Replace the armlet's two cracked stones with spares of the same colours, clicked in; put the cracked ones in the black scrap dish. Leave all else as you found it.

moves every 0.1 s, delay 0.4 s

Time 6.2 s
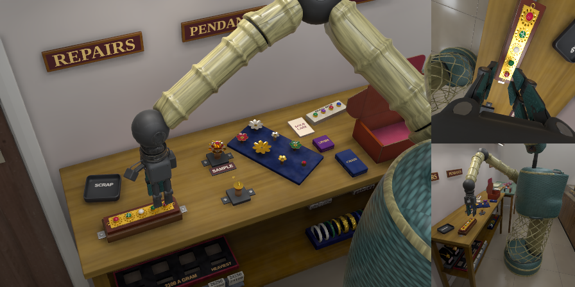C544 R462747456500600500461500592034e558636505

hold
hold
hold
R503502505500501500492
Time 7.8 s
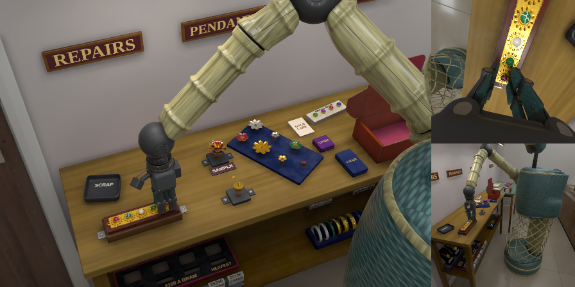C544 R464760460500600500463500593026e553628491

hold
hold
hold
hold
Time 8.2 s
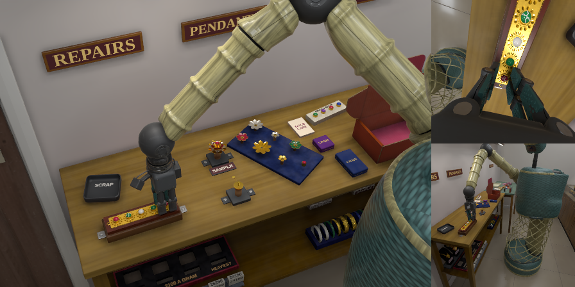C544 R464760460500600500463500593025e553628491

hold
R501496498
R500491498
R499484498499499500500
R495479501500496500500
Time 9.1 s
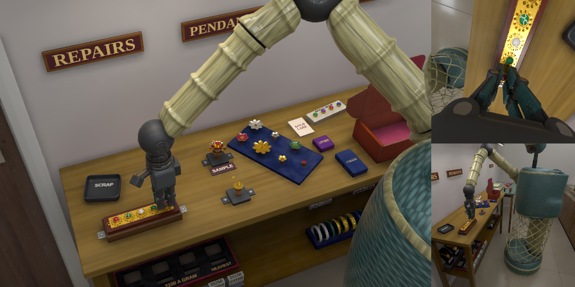C544 R464756460500600500463500593011e555626491

R454502521500470501500
R454502521500469501500
R454503521500469501500e476540497
R454503520501470501500
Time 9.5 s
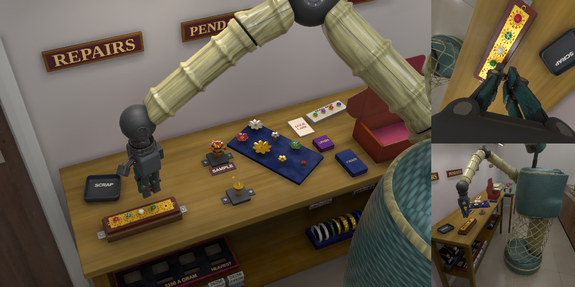C544 R452750466501600499438501579011e552634496

R454505520501470501500
R456511519501470501500
R467524515501477501500
R480533508501485501500
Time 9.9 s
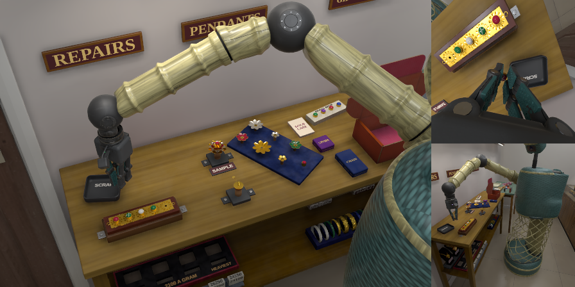C544 R431751476501600499409501542011e542653499

R490531503500492502500
R497524501
R500516500
R500510499501500500500
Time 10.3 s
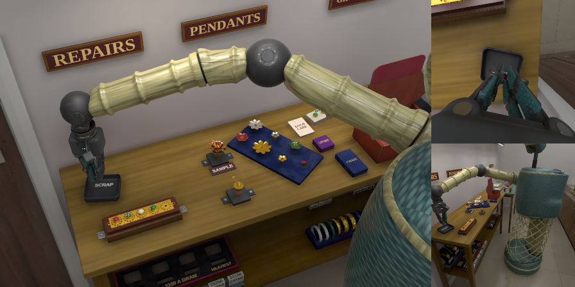C544 R414756484501600499400501502011e531674492

R500505499
hold
hold
R500503500500500500510
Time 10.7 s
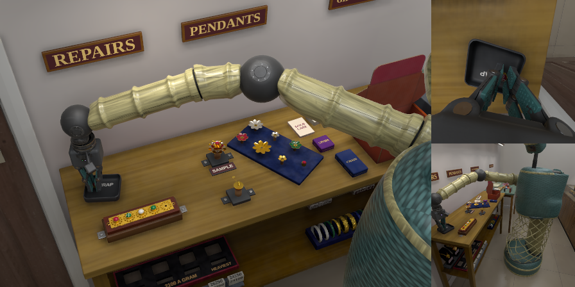C544 R411767485500600499400500495011e528682491

R500503499500500500509
R500502499
hold
hold
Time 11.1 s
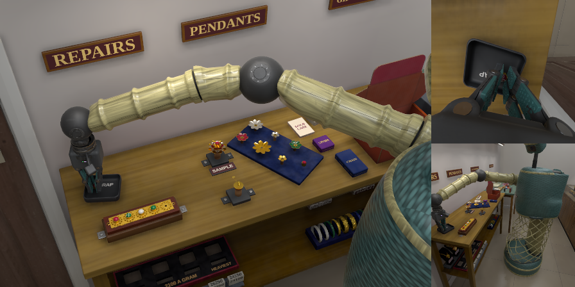C544 R411768485500600500400500495011e528682490

hold
hold
hold
hold
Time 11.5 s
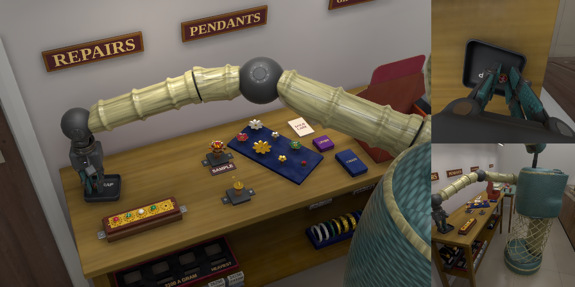C544 R411768485500600500400500495020e528683490

hold
hold
hold
hold
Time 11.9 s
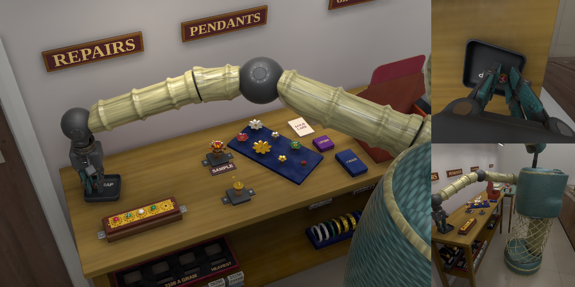C544 R411768485500600500400500495020e528683490

hold
hold
hold
hold
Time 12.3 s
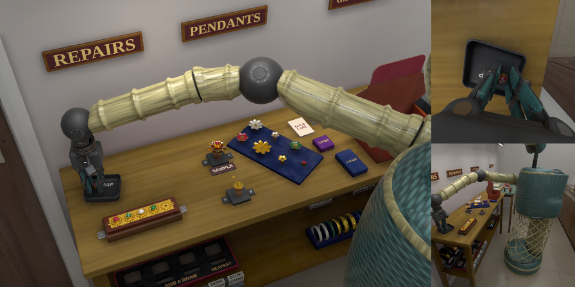C544 R411768485500600500400500495020e528683490

R500492500
R501483500e502487499
R503471502
R508463503500501500500
R520464509500503500500
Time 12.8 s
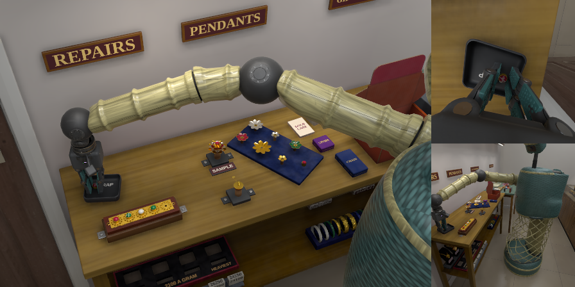C544 R411768485500600500400500495020e528683490

R533470516500504500500
R543481521499505499500e535464535
R548493522499506499500
R549499522499507499500
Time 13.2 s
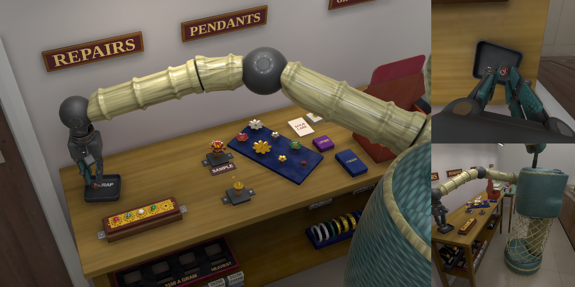C544 R413757486500600500400500496020e531674492

R549499522499508499500
R549499522500509499500e539476527
R550499523500509499500e540477525
R550499522500508499500e541481525
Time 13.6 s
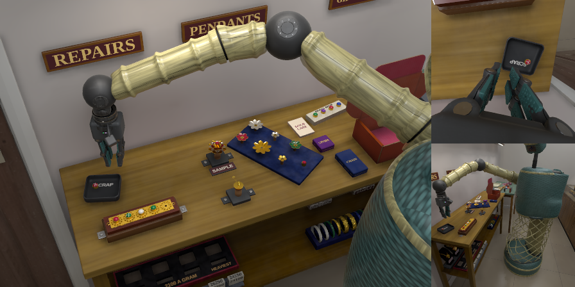C544 R430748494500600500400500503020e545659507

R549499523500508499500e541483523
R549499522499509499500e541483520
R550499522499509499500
R549499522500508500500
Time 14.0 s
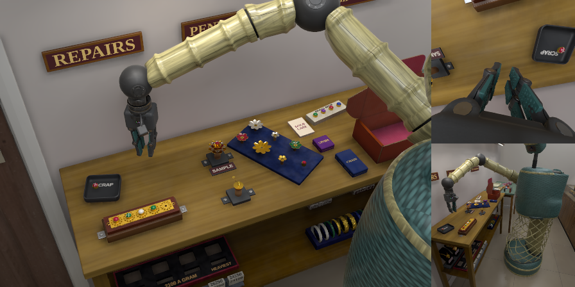C544 R452748503500600500401500516020e563648519

R549500523500508499500
R549499522500508499500
R549499522500509499500e544488512
R549499522500509499500e544489510
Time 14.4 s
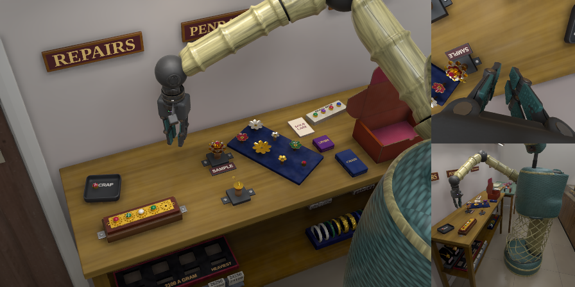C544 R474747513500600500404500528020e582640529

R548498522500508499500e545492510
R548499522500508499500e546494509
R549499522500508499500e547496508
R549499522500508499500e548497507
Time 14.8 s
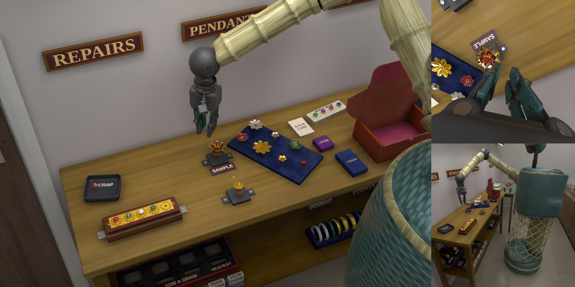C544 R495747523499600500409499540020e602635536

R549498522500508499500e548498505
R548498522500508499500
R548499522500508499500
R548499522500509499500
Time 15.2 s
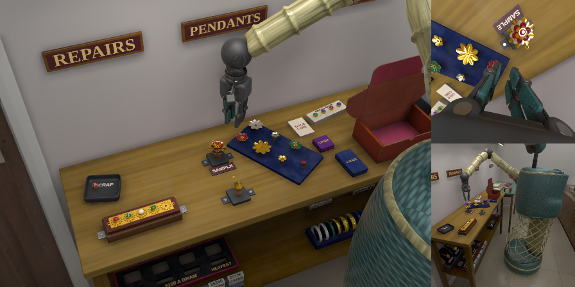C544 R517747533500600500414500551020e623633540

R548498522500509499500
R549498522500508499500
R548499522501508499500
R548499523501508499500e549510494
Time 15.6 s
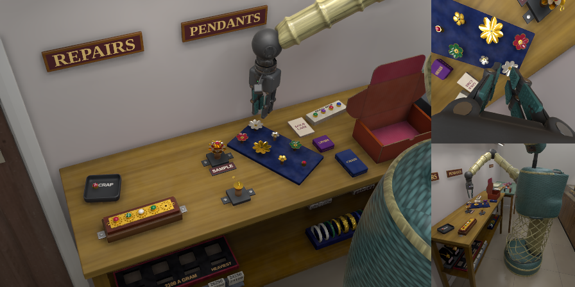C544 R539746543500600500421500562020e646633542

R549498523500508499500e551513492
R549498522500508499500
R548499522500508499500
R546504522501508499500
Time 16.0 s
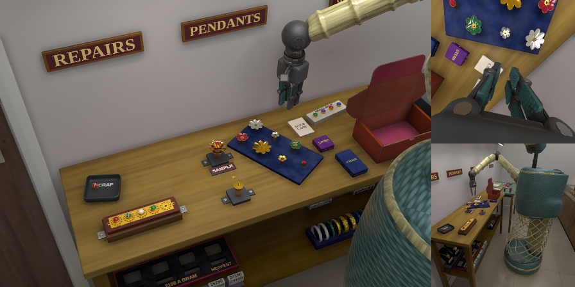C544 R560746552500600500430500571020e669637541

R544511521501507499500
R533523515500506499500
R520532509500505499500
R509528505501503498500
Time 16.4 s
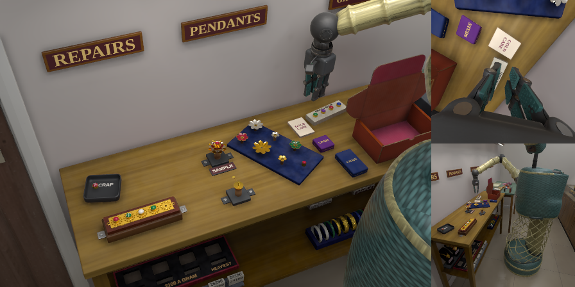C544 R582745562499600499439500579020e692646538

R503517502
R500507500
R500503499500501500500
hold
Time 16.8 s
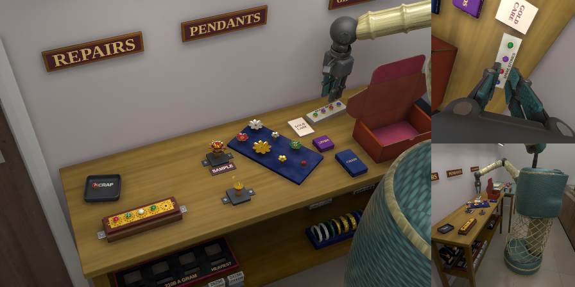C544 R597755568499600499447500585020e705657536

hold
hold
R499500499
hold
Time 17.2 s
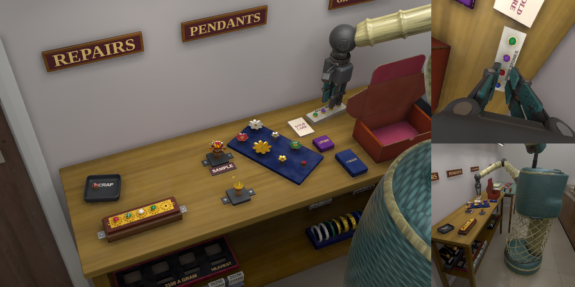C544 R598760569500600500448500585020e704658537

hold
hold
hold
hold
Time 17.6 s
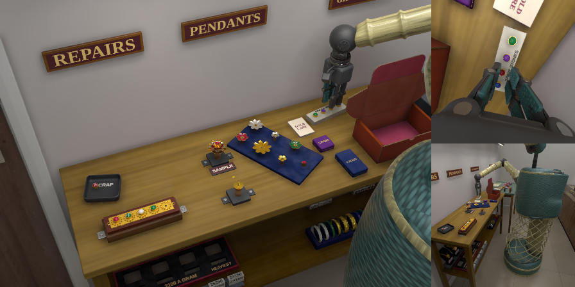C544 R598760569500600500448500586020e704658537

R500499499
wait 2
R501502498500500500505
R502506497
R501510498
R500512499
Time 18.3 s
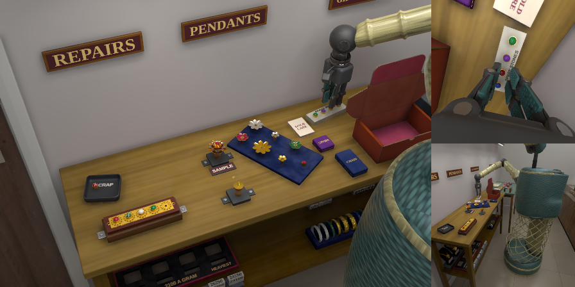C544 R598760569500600500448500586020e704658537

R500510499
R500506499
hold
hold
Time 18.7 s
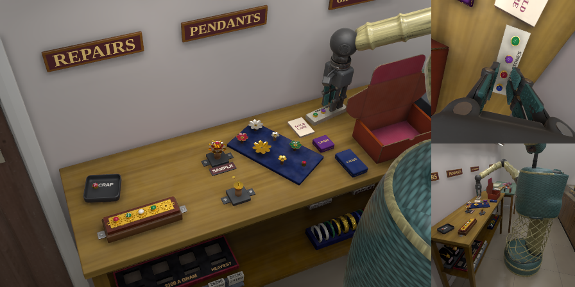C544 R598764568500600500448500586025e705659537

hold
R500500499500500500475
hold
hold
hold
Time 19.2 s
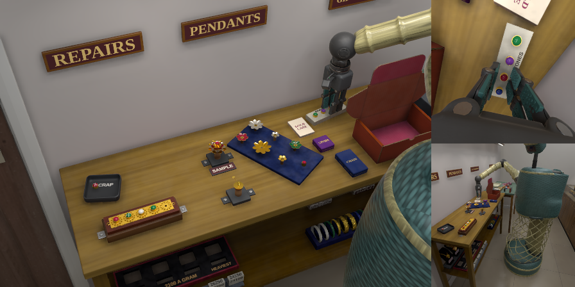C544 R598766568500600500448500586025e704660538

hold
hold
R499495500
R499488500
